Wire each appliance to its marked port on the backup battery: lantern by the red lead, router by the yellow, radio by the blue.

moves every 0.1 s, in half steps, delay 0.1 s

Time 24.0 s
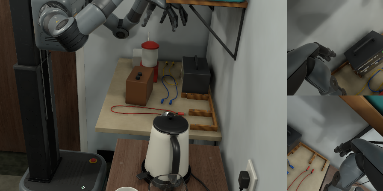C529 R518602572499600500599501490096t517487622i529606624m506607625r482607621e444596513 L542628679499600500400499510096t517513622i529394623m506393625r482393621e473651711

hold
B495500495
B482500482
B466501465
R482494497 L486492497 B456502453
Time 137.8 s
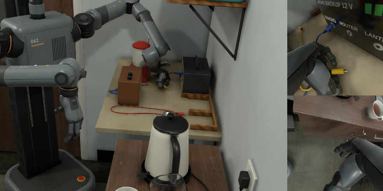C529 R436679506448581527560557444096t517487622i529606624m506607624r482607621e357627498 L534704640516597480464487408012t517473608i526434608m506456575r487460567e485610693

hold
hold
L500500500
hold
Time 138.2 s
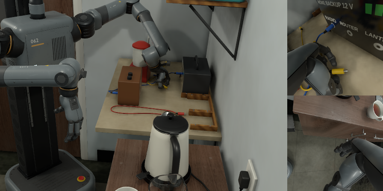C529 R436679506448581527560557444096t517487622i529606624m506607624r482607621e357628498 L534704640515597480464487408012t517473608i526434609m506456575r487460567e485610694

hold
Lt500496500i500505500
Lt500495500
Li500505500
Li500505500
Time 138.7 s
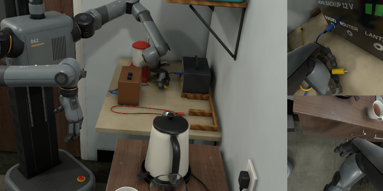C529 R436679506448581527560557444096t517487622i529606624m506607624r482607621e357628498 L534704640515597480464487408008t517471608i525438609m506456575r487460567e485610694

Li500505500
Lt500499500i500505500
Lt500497500
Lt500498499i500503499
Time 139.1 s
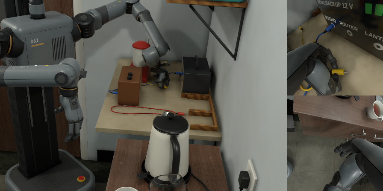C529 R436679506448581527560557444096t517487622i529606624m506607624r482607621e357628498 L534704640515597480464487408003t517469608i525443609m506456575r487460567e485610694

L500502500t501490495i499510494m500500498r500500498
Lt503484491i499516489m500500497r500500497
L500502500t503481490i499518488
L498502500t503484493i499515491m500500497r500500497
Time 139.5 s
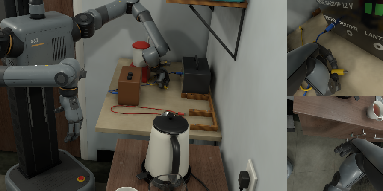C529 R436679506448581527560557444096t517487622i529606624m506607624r482607621e357628498 L534704640515597480464487408000t517467607i525445609m506456573r487460565e485610693

L498502500t502489496i499511494m500500497r500500497
L500504500t503491496i499509495m500500497
L500504500t503489495i499511493m500500497r500500497
Lt504486494i499513492m500500497
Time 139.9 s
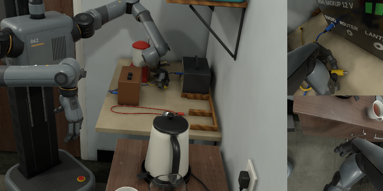C529 R435679506448581527560557444096t517487622i529606624m506607624r482607621e357627498 L534704640515597480464487408000t515466607i525445609m506456570r487460562e485610693

Lt504484493i499515491m500500497r500500497
Lt504483491i499516489m500500497r500499497
Lt505481490i499518488m500500497
L500490502t505481490
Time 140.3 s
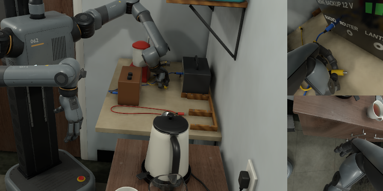C529 R435679506448581527560557444096t517487622i529606624m506607624r482607621e357628498 L534704640516597480464487408000t515466607i525446609m506456566r487459558e485610693

L500466504502496500500m500499498r500499499
L500452506502482498500t505484492i499515490
L495464510504458496500t504489495i499511493m500499498r500499499
L495480512508438495500t504491497i499508495m500500499r500499499
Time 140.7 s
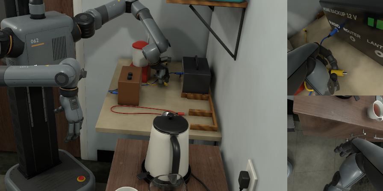C529 R436679506448581527560557444096t517487622i529606624m506607624r482607621e357628498 L534698641517597482470488405000t514466607i525446609m506455563r487458557e483608695

L497492510508430495500t504490496i499510494
L499498512508430497500t504487494i499512492m500500501
L497498516510430499500t504485493i499514491
L497496516508442501500t505483491i499515489r500500501
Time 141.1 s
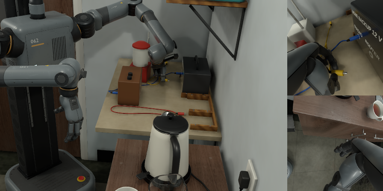C529 R436679506448581527560557444096t517487622i529606624m506607624r482607621e357628498 L534696644525597498519493402000t515467608i525446609m506455563r486457556e490611688

L499498510504470500500t506482490i499517487
hold
Lt505486493i499513491m500500499r500500499
Lt504491496i499509494
